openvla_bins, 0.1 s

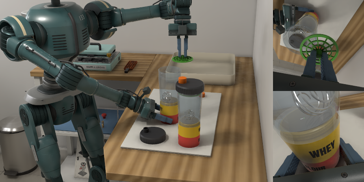R 138 106 1772, 94 34 9, -5 37 -93, 77. L 185 -149 1682, 2 99 13, 100 -1 -9, 12. Base. Camera 799, -3 -93 -38

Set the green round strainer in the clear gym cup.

128 128 128 128 128 128 169 118 131 130 128 124 127 0 128 128 128
